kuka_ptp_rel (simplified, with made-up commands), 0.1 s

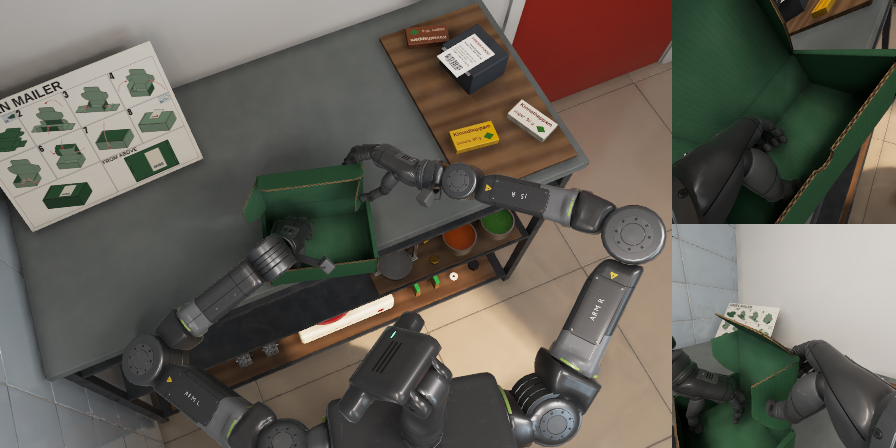R joints 138 36 -125 104 -4 4 157, 556 14 1037, 3 71 -70, 82 39 43, 51, tips 18 14 125, 21 81 125, 4 79 125, -12 80 122, -27 82 110. L joints 80 48 -57 121 62 -85 41, 495 149 878, -2 1 -100, -92 39 2, 61, tips 15 -10 125, 21 -84 125, 4 -86 125, -13 -85 121, -28 -87 109. Torso joints 169. Base. Camera -51 112 2191, 41 -3 -91, -17 -98 -4

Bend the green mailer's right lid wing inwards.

R: PTP_REL {A1 -0.03, A2 1.84, A3 -0.28, A4 0.38, A5 -0.26, A6 1.10, A7 -0.88}
R: GRIP(47.3)
R: SET_thumb({thumb_x -1.3, thumb_y 0.7, thumb_z -0.4})
L: GRIP(61.5)
